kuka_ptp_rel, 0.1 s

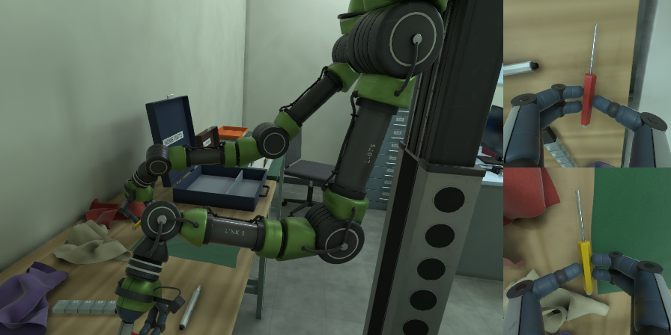R joints -23 38 49 -19 -50 -150, 707 18 853, 0 0 -100, -100 -1 0, 11, tips 0 -15 129, 12 13 131, -12 13 131. L joints 19 4 99 -34 -81 -121, 478 426 845, 0 0 -100, 19 98 0, 11, tips 0 15 129, 12 -13 131, -12 -13 130. Torso joints 663. Base. Camera 219 847 1356, 15 -94 -31, -98 -18 5

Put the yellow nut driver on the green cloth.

R: PTP_REL {A1 -0.69, A2 -3.00, A3 5.38, A4 -0.01, A5 -2.47, A6 -0.09}
R: GRIP(0.0)
L: PTP_REL {A1 -0.80, A2 -0.43, A3 1.75, A4 0.72, A5 -0.64, A6 -1.67}
L: GRIP(0.0)
